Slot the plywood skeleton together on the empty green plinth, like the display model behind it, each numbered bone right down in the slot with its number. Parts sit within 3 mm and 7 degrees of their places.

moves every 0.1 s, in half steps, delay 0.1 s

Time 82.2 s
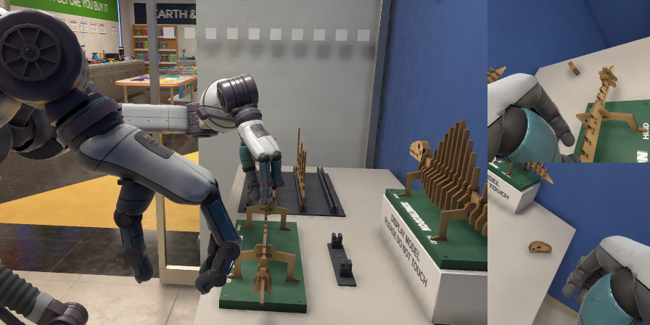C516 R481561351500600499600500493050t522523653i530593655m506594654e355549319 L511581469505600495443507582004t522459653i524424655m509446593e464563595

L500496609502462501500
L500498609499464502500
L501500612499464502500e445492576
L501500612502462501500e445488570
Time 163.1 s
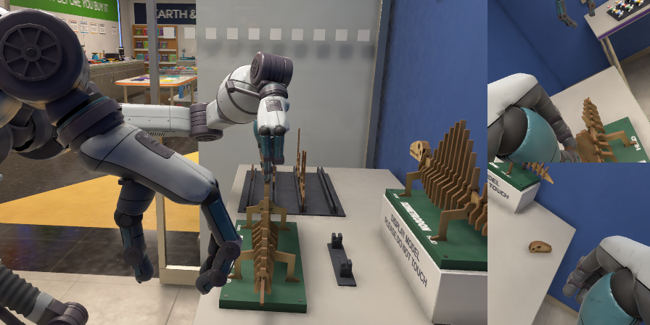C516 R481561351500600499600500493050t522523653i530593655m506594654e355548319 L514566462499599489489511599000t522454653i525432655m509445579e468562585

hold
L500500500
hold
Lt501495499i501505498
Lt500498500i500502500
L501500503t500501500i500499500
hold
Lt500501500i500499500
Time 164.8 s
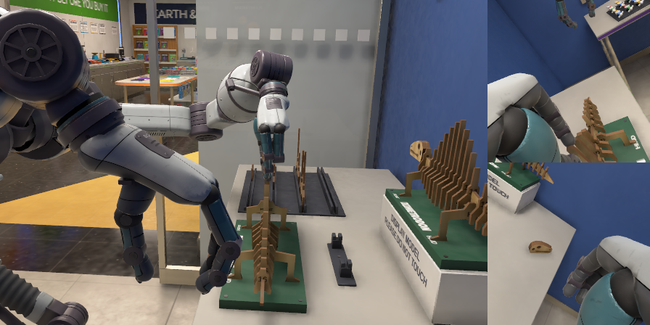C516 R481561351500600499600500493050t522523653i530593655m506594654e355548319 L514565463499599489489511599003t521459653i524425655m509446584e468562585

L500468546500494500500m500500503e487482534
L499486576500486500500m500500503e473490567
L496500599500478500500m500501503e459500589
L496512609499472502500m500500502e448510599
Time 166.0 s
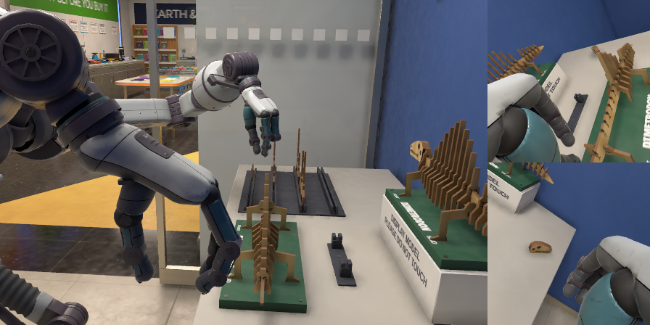C516 R481561351500600500600500493050t522523653i530593655m506594654e355549319 L512566517504599490441510580003t521459653i524424655m509446593e437561632

L497530606502464501500e422496558
L497532608502464501500e419494556
L497532608502466501500e419494552
L496530605502466501500e425492542
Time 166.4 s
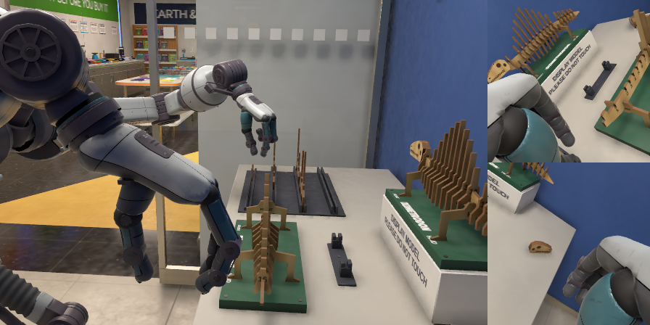C516 R481561351500600499600500493050t522523653i530593655m506594654e355549319 L512574543506600493419509558003t521459653i524424655m509446593e420561645

L496532605504464502500e427490538
L497532606504464502500e428488534
L497534606502464501500
L497532606502464501500
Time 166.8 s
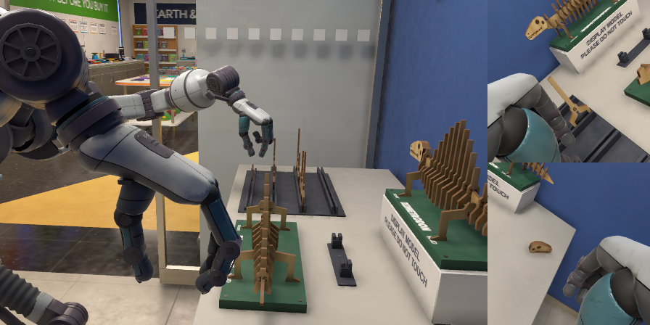C516 R481561351500600499600500493050t522523653i530593655m506594654e355548319 L511581566506600495407507535003t521459653i524424655m509446593e403559654

L497534606502466501500
L497534606503466499500
L498536604503464499500
L496536603502466501500
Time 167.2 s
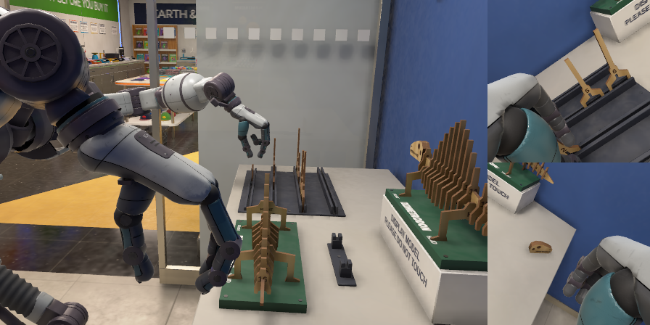C516 R481561351500600499600500493050t522523653i530593655m506594654e355548319 L511588589507600498401507509003t521459653i524424655m509446593e389556659

L497538601502472501500
L499540593502480501500
L498542575502488501500
L500540546
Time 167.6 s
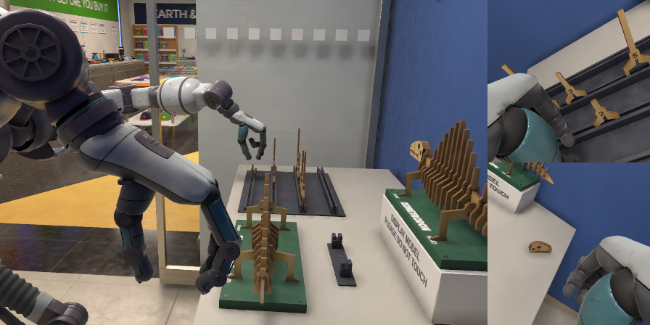C516 R481561351500600499600500493050t522523653i530593655m506594654e355548319 L510597611506600499401506488003t521459653i524424655m509446593e379553662

L499536517
L500532504
L500528500
L500516500
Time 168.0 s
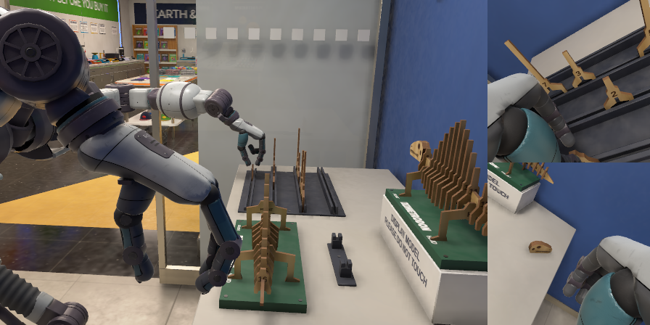C516 R481561351500600499600500493050t522523653i530593655m506594654e355548319 L510604617506600500401506486003t521459653i524424655m509446593e376553662

L500506500
hold
hold
Lt500499500i500502500
Lt500496500i500506500
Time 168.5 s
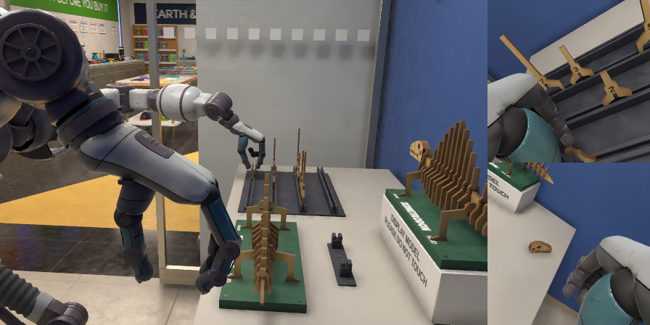C516 R481561351500600499600500493050t522523653i530593655m506594654e355548319 L510607617506600500401506486003t521459653i524424655m509446593e376553662

L498502499
Lt500496500i501506500
L500500500t500497500i501506500
Lt500497501i501505500
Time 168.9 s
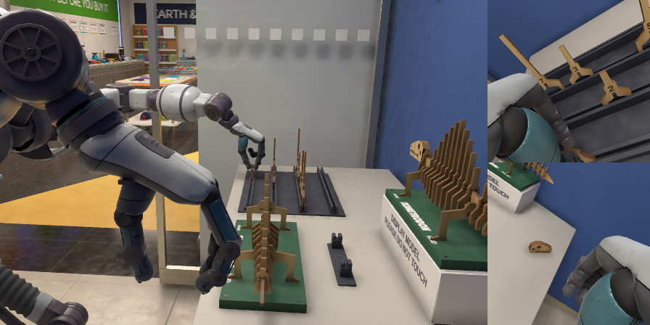C516 R481561351500600499600500493050t522523653i530593655m506594654e355548319 L510607617506600500401506486000t521455653i524430656m509446593e376553662

Lt500499500i500504499
Lt501495498i501506497m500500497
Lt501492497i501508497m500501496
L500500500t501490496i501505497
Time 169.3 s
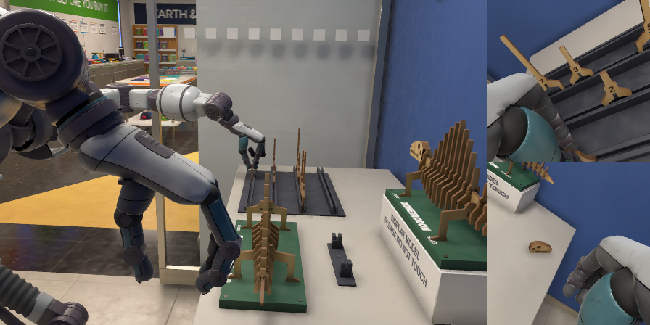C516 R481561351500600499600500493050t522523653i530593655m506594654e355548319 L510607617506600500401506486000t521456654i525435655m509445591e376553662

L498496499i501504498m500500496
L498488499t502491497m500500496
L500482500i501507497m500500496
L500474500t501494499m500500496
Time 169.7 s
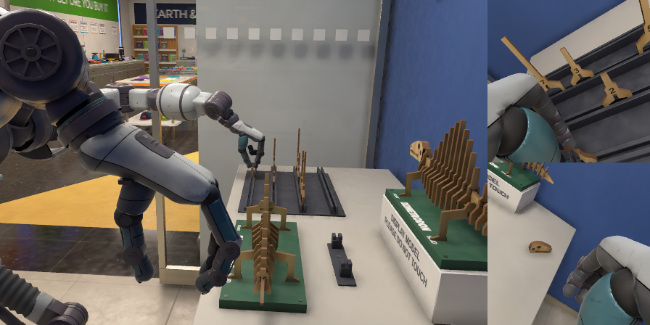C516 R481561351500600499600500493050t522523653i530593655m506594654e355548319 L510605617506600500401506486000t521454652i525432655m509446586e376553662

L501466498
L501456483500502500500m500500496
L503448464500508500500
L505448439500520500500m500499497
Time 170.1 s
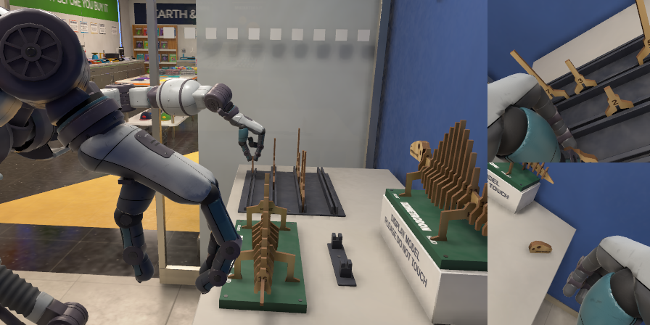C516 R481561351500600499600500493050t522523653i530593655m506594654e355548319 L510597615506600500401506488000t521454653i525432655m509446582e376553662

L506452422500530500500
L506458417500536500500e538508493
L506466417498538499500m500499498e539504491
L507468418498538499500e542508490
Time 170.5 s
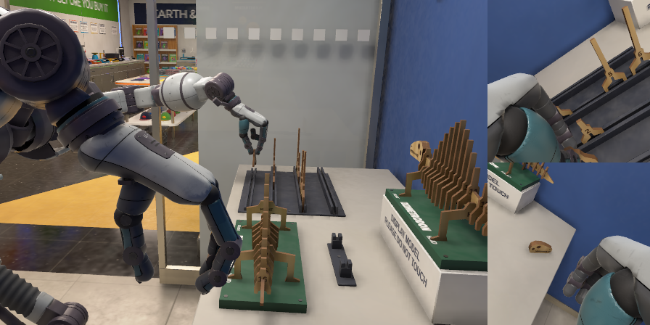C516 R481561351500600499600500493050t522523653i530593655m506594654e355548319 L511587598507600499401507510000t521454653i525432655m509445580e383555661

L507472418497536501500e547510488
L506472415497536501500
L506474415498536499500
L506476415498538499500
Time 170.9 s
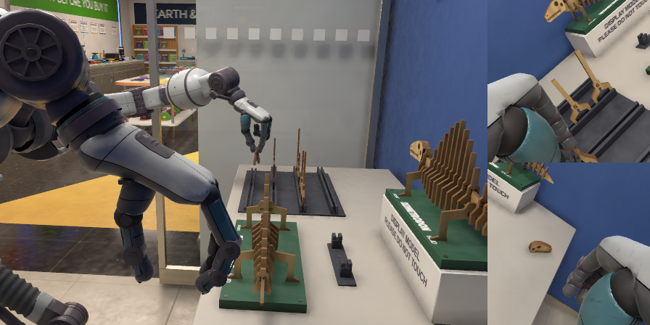C516 R481561351500600499600500493050t522523653i530593655m506594654e355549319 L512582583506600497406507534000t521454653i525432655m509444578e394556658

L506476417497538501500
L506476415497536501500
L506476415498536499500
L506476415498536499500e565506465
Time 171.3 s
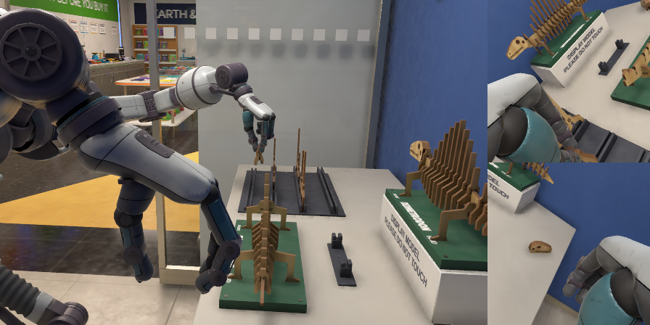C516 R481561351500600499600500493050t522523653i530593655m506594654e355549319 L513576562505600494421508561000t521454653i525432655m509444578e407559652

L506478415498536499500e567502462
L506478415498538499500
L506478415497538501500
L507478414497536501500
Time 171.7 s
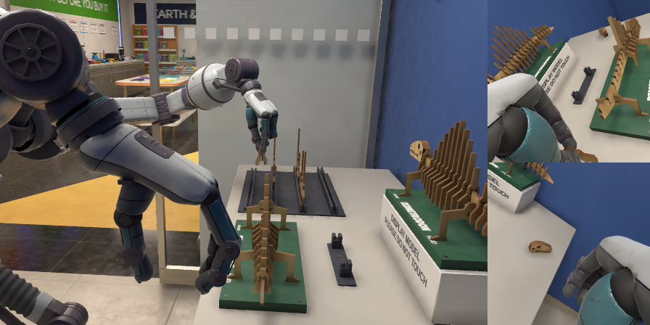C516 R481561351500600499600500493050t522523653i530593655m506594654e355549319 L514571546504600492438509578000t521454653i525432655m509444578e422561644

L507482414500536500500
L505486413500536500500t502493498i501507498e570500439
L505490413498536499500e567500436
L505504415498534499500e560508437
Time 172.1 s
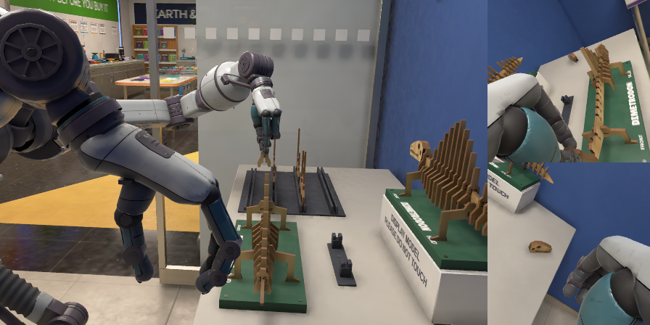C516 R481561351500600499600500493050t522523653i530593655m506594654e355549319 L516567525501600491465509593000t521454653i525432655m509444578e438562631

L506518417498532499500e552514440
L506540437498526499500
L503554458498516499500
L502552481500508500500
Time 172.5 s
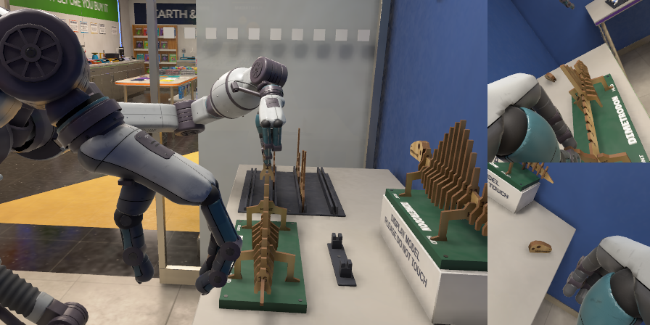C516 R481561351500600499600500493050t522523653i530593655m506594654e355548319 L517573509500599489486510598000t522454653i525432655m509444578e449565619

L501538494
L498520499
L498510499
hold
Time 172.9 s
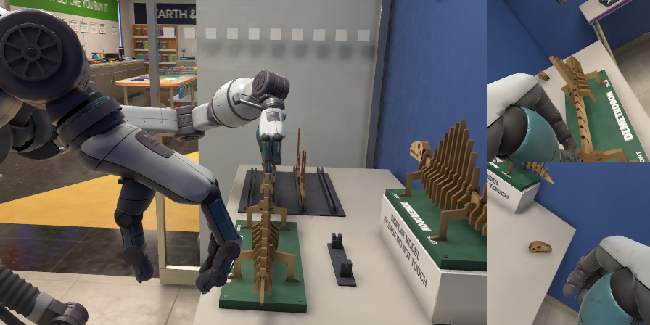C516 R481561351500600499600500493050t522523653i530593655m506594654e355548319 L517580507500599490488510599000t522454653i525432655m509444578e450570617

hold
hold
L500504500503504497500
L500508500509506495500
L501508498
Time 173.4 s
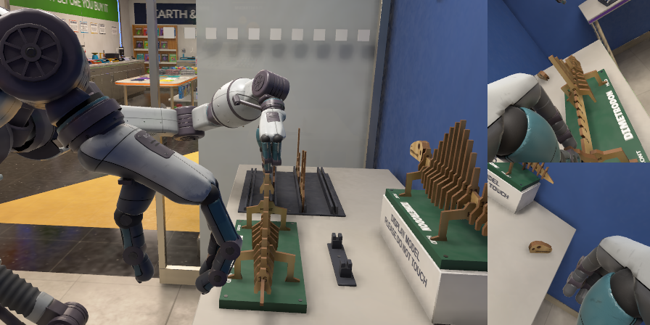C516 R481561351500600499600500493050t522523653i530593655m506594654e355548319 L517580507500600490489510599000t522454653i525432655m509444578e450570617

L501508498503502499500
L500512500
L499516502
L500518500
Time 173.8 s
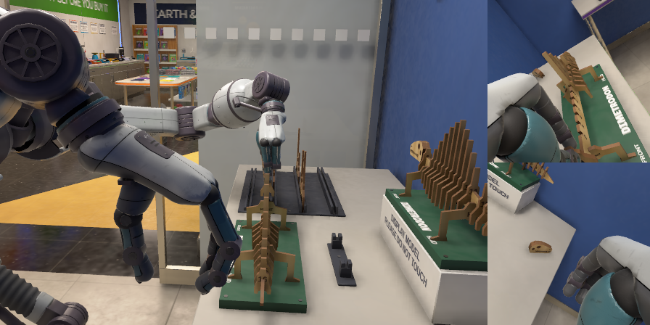C516 R481561351500600499600500493050t522523653i530593655m506594654e355548319 L517582507502600494492506599000t522454653i525432655m509444578e450570616

L500518500
L500516500
L500514500
L500512500
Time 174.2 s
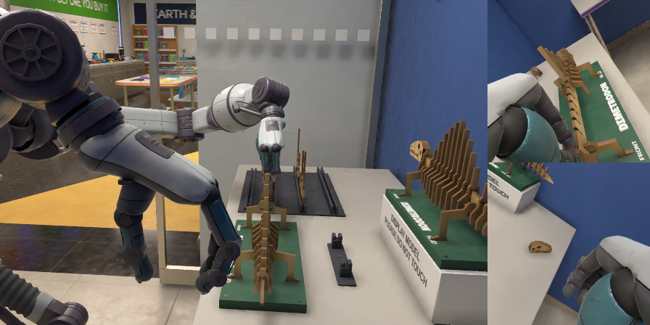C516 R481561351500600499600500493050t522523653i530593655m506594654e355548319 L517586507502600494492507599000t522454653i525432655m509444578e450572617

L500508500
hold
hold
hold
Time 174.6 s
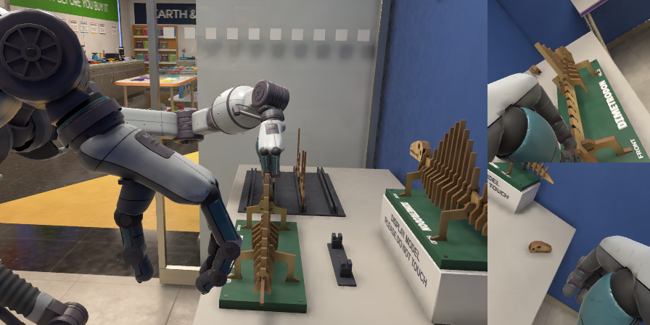C516 R481561351500600499600500493050t522523653i530593655m506594654e355548319 L517588507502600494492507599000t522454653i525432655m509444578e449573617

Lt501497499i501504499
L501500498t499500500i500501500
Lt500501500i500499500
Lt500501500
Li500499500
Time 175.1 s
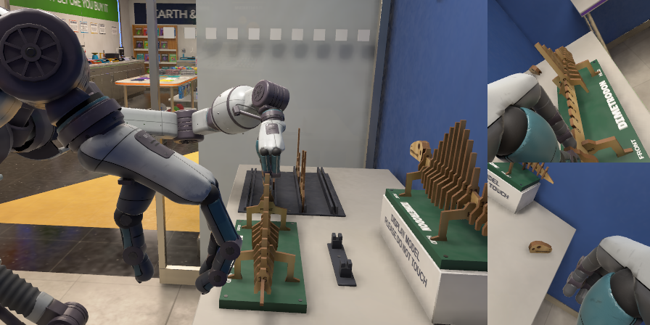C516 R481561351500600499600500493050t522523653i530593655m506594654e355548319 L517588507502600494492507599000t521455653i524431656m509444578e449573617

Lt501501500i500499500
L499498497t500505500i499495500m500500501
L499496497i499494499m500500502
L501496498m500502509e502490501
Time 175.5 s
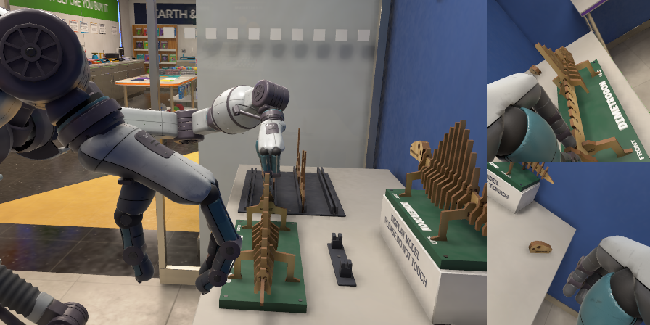C516 R481561351500600499600500493050t522523653i530593655m506594654e355548319 L517588507502600494492507599000t522457653i524430655m509444578e449573617

L500492500t500501500i500497500m500501506
L500478500m500501509
L500460504500498500500m500500506
L502452520500494500500t500499500m500500507
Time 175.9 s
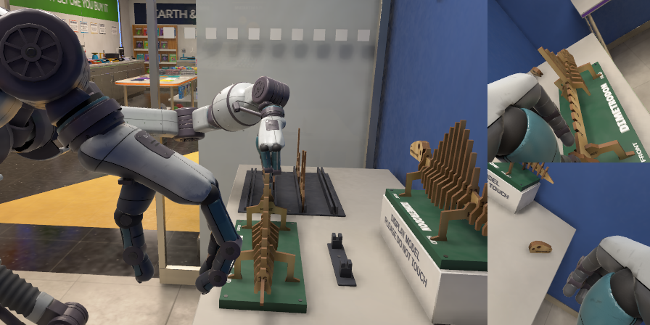C516 R481561351500600499600500493050t522523653i530593655m506594654e355549319 L517584507502600494491507599005t521460653i524424655m509446588e450571617

L505454539500488500500m500500503
L507466558500478500500m500500502
L509478569500468500500e457480553
L508490571500464500500
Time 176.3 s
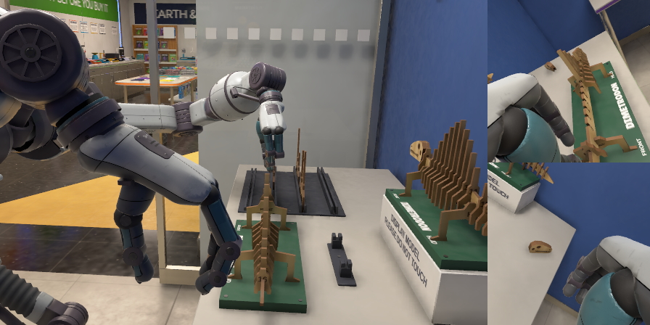C516 R481561351500600499600500493050t522523653i530593655m506594654e355549319 L519576516503600494479507598004t521459653i524424655m509446592e447567621

L506494570500464500500
L507498569500464500500
L509500569500464500500
L509500569500464500500
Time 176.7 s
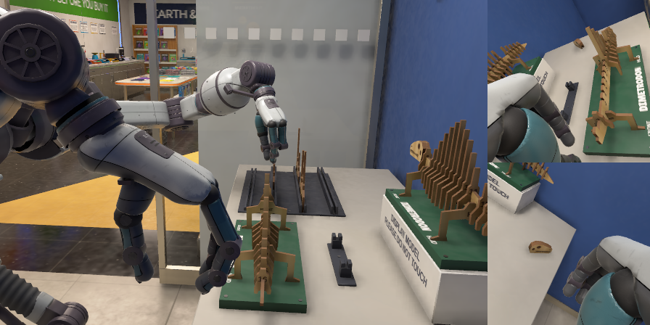C516 R481561351500600499600500493050t522523653i530593655m506594654e355549319 L520574531504600495453507588004t521459653i524424655m509446593e437564632

L507500569500464500500e451484542
L507498569498462499500
L509498569500464500500
L509500569500464500500
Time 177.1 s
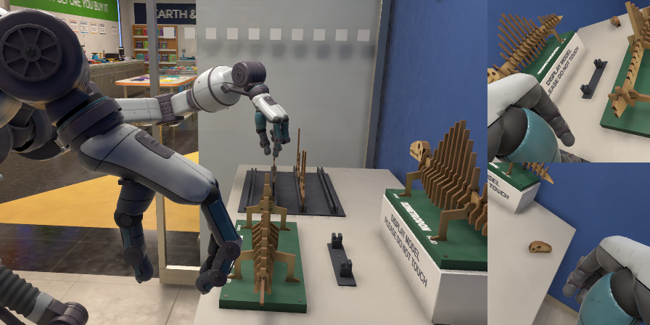C516 R481561351500600499600500493050t522523653i530593655m506594654e355549319 L522574547505600495431507572004t521459653i524424655m509446593e427561641

L510502568500464500500
L509502569501464498500
L507504569501464498500
L507506569500464500500
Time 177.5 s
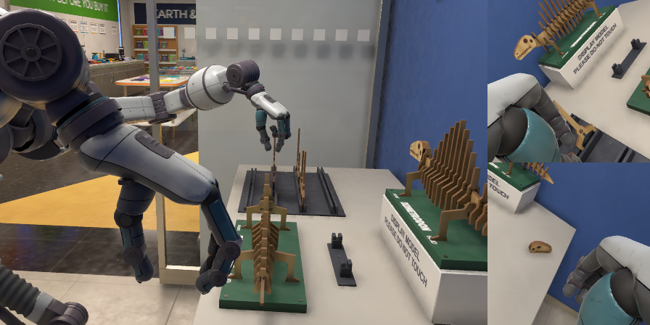C516 R481561351500600499600500493050t522523653i530593655m506594654e355549319 L524575562506600496414507550004t521459653i524424655m509446593e418560646

L510508568502464501500e468488519
L510512568502464501500
L508516567500462500500
L509522565500462500500
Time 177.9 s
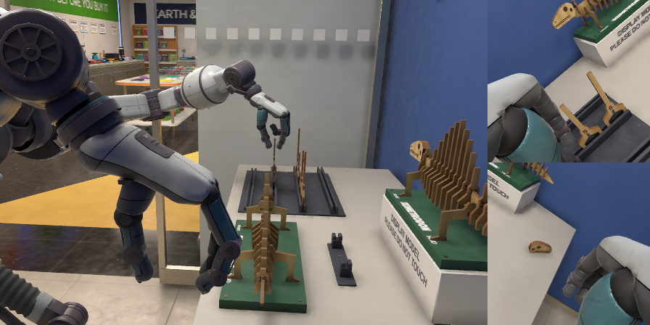C516 R481561351500600499600500493050t522523653i530593655m506594654e355548319 L526577576506600497403506525004t521459653i524424655m509446593e411558650

L509526565502464501500
L507536560503464499500
L507546553503466499500
L504560541502472501500
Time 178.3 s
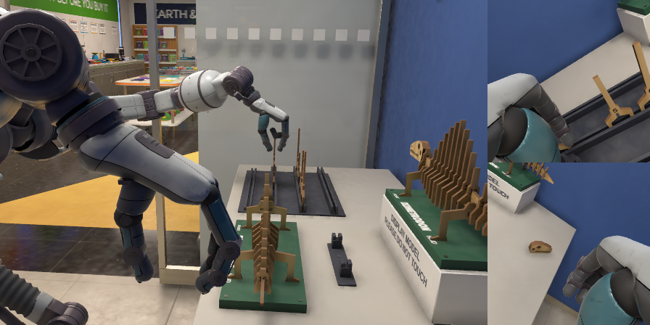C516 R481561351500600499600500493050t522523653i530593655m506594654e355548319 L528582589506600499400506501004t521459653i524424655m509446593e406559653

L503566528500480500500
L503558514
L500544504e492502503
L500532500
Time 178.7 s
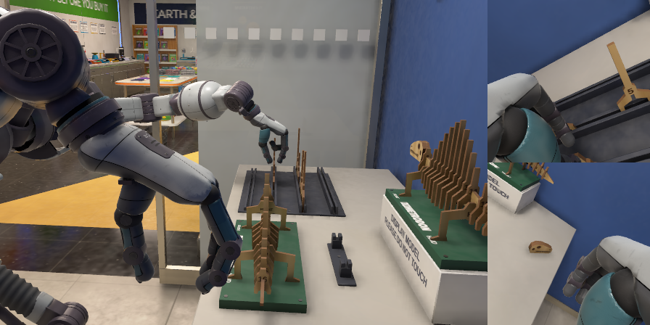C516 R481561351500600499600500493050t522523653i530593655m506594654e355548319 L528596595506600499401506486004t521459653i524424655m509446593e403562654

L500524500
L498518499
L500508500
hold
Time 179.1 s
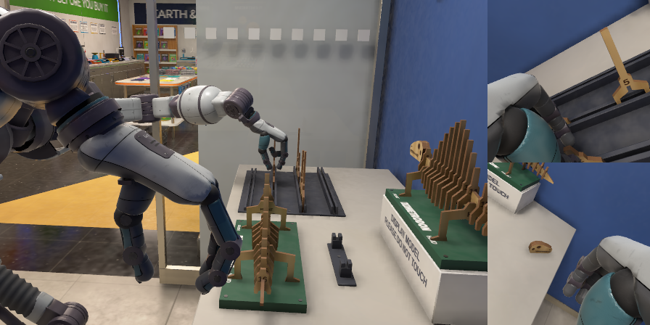C516 R481561351500600499600500493050t522523653i530593655m506594654e355548319 L528601595506600500401506486004t521459653i524424655m509446593e402562654

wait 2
Lt500497500i500504500
L498500499t500496500i500505500
Lt500496500i500506500
Lt500496500i501506500
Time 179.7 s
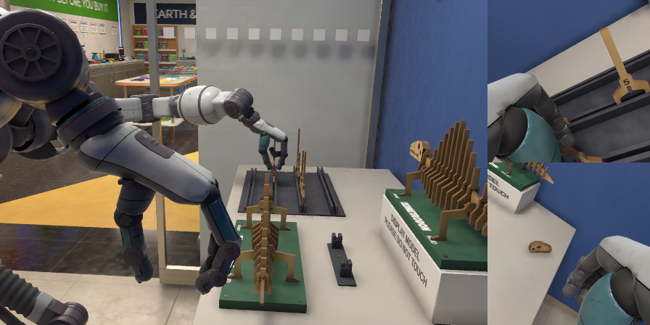C516 R481561351500600499600500493050t522523653i530593655m506594654e355548319 L528601595506600500401506486002t521458653i524426655m509446593e402562654

Lt500496500i501506500
Lt500496500i501505500
Lt500498499i500504498
Lt501495498i501507497m500500497
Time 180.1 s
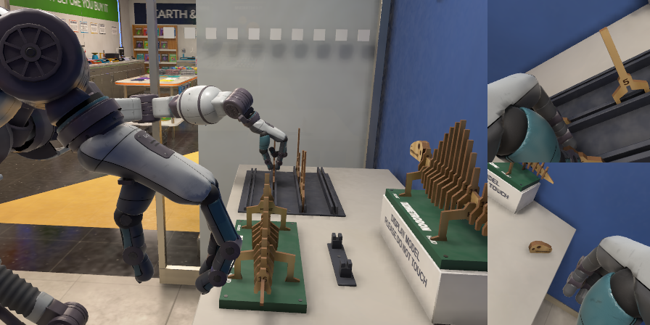C516 R481561351500600499600500493050t522523653i530593655m506594654e355548319 L528601595506600500401506486000t521454654i525431656m509446593e402562654

Lt501492497i501508496m500501496
hold
L500498500i501508498m500500496
L500496500m500500496
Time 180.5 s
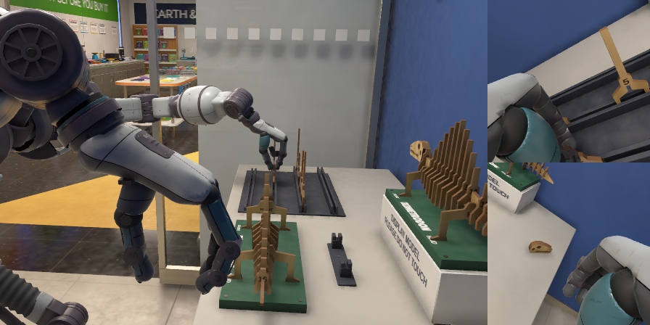C516 R481561351500600499600500493050t522523653i530593655m506594654e355548319 L528601595506600500401506486000t521454653i525432655m509446590e402562654

L500492500m500500496
L500488500m500500496
L500480500
L500470500m500500496
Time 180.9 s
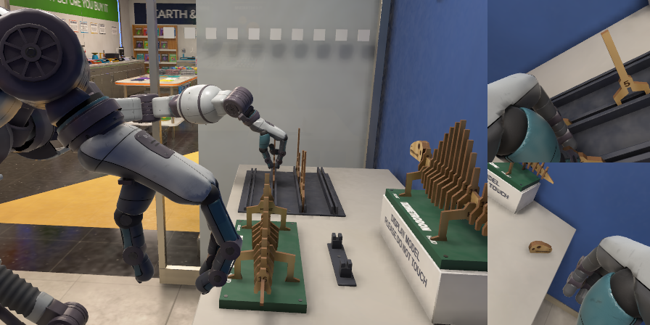C516 R481561351500600499600500493050t522523653i530593655m506594654e355548319 L528599595506600500401506486000t521454653i525433655m509446584e402562654

L499462488
L498456471500506500500m500499497
L494454449500514500500
L493454431500524500500
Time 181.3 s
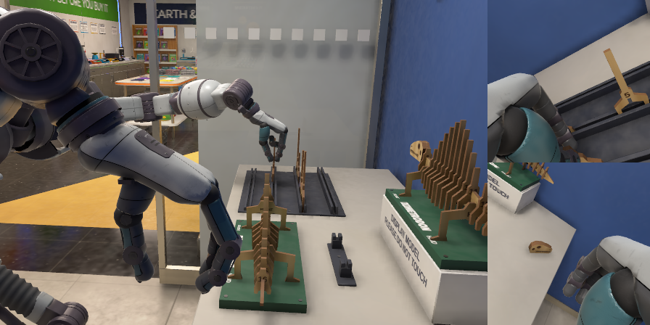C516 R481561351500600499600500493050t522523653i530593655m506594654e355548319 L528592593506600500401506488000t521454653i525433655m509446580e404561654

L492458424500532500500t502492498m500499499e527490488
L492462424500536500500
L492464424498538499500
L492468424497538501500
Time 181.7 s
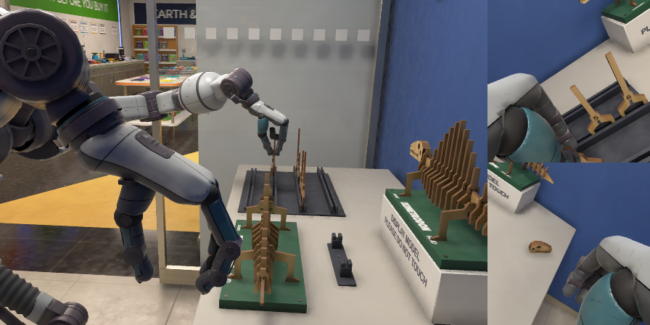C516 R481561351500600499600500493050t522523653i530593655m506594654e355548319 L526583579507600499400507506000t521454653i525433655m509445579e410559651

L492468424497536501500
L492470424498536499500
L490472424498536499500e535496480
L490470424497536501500
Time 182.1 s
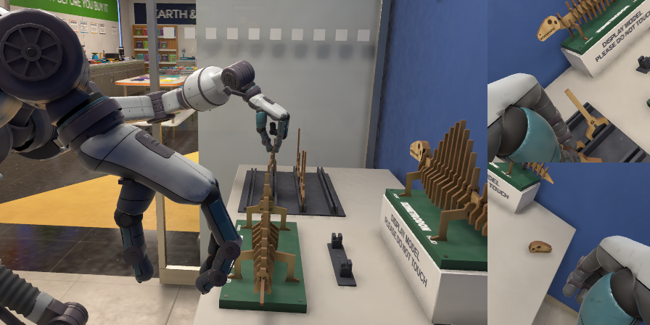C516 R481561351500600499600500493050t522523653i530593655m506594654e355548319 L524575561506600496407507536000t521454653i525432655m509445579e418560647

L492470424497536501500
L492472422497536501500
L492472422498536499500
L491472422498536499500e546496464
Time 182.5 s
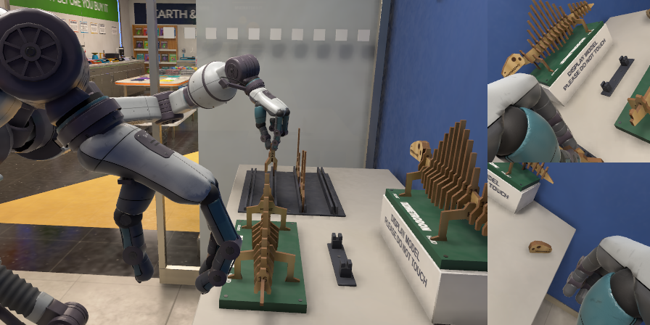C516 R481561351500600499600500493050t522523653i530593655m506594654e355549319 L522569544505600494420508560000t521454653i525432655m509445579e427560641

L490474424497536501500
L492474424497536501500
L492478422498536499500
L491480420498536499500
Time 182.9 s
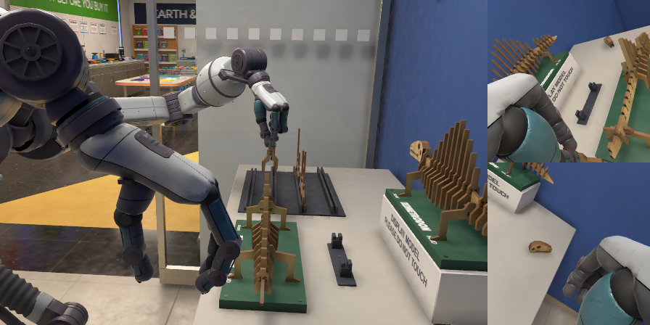C516 R481561351500600499600500493050t522523653i530593655m506594654e355548319 L520564529504600492437509577000t521454653i525432655m509445579e438559631

L491488420498536499500e550498445
L491496420498536499500
L491510422500534500500
L491530426500534500500
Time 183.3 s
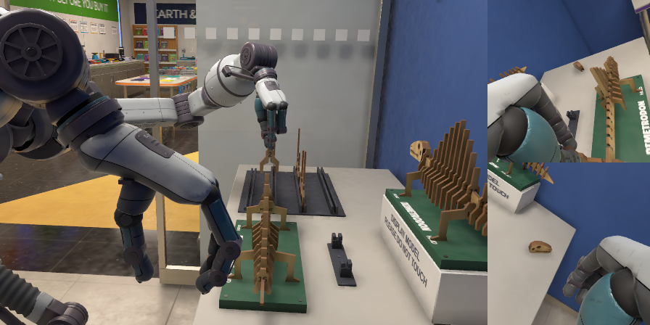C516 R481561351500600499600500493050t522523653i530593655m506594654e355548319 L518560509502599490463510592000t521454653i525432655m509445579e449559620

L494550439497532501500
L497570457497526501500e514538473
L497568477500516500500
L498552490
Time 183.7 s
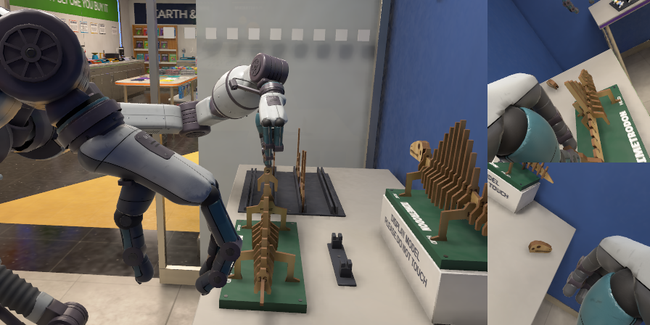C516 R481561351500600499600500493050t522523653i530593655m506594654e355548319 L516570496500599489486511598000t521454653i525432655m509445579e456566610

L499530497
L500514500498500499500
hold
hold
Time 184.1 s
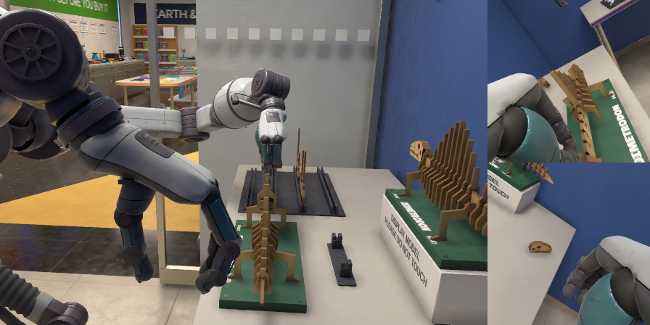C516 R481561351500600499600500493050t522523653i530593655m506594654e355548319 L516578495500599489488511599000t521454653i525432655m509445579e455570610

hold
L499504502
L499510502502502501500
L499516502
L500518500
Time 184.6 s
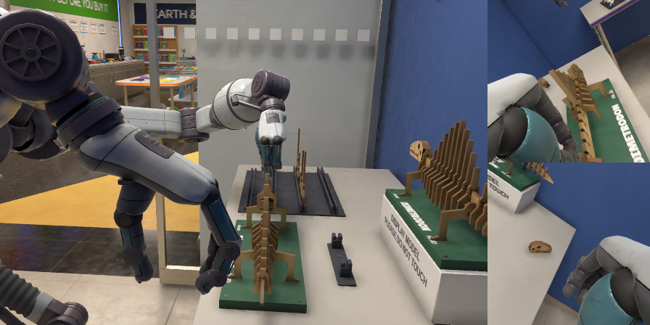C516 R481561351500600499600500493050t522523653i530593655m506594654e355548319 L516579495500599489489510599000t521454653i525432655m509445579e455570610

L500520500
L500518500
L500516500
L500514500
